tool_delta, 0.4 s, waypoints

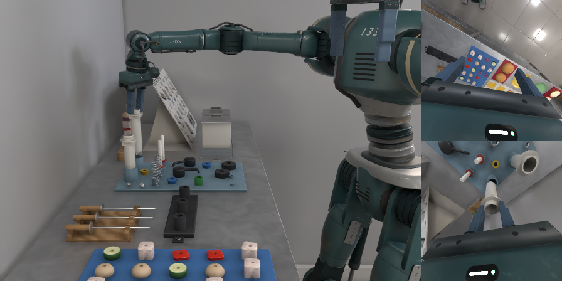R -239 264 1305, -11 99 7, -51 1 -86, 31. L 233 47 684, 0 100 0, 28 0 -96, 110. Base. Camera 1341, 0 27 96, 100 0 0

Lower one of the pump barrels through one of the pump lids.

R502350442501501501495 L500500500 B500500500
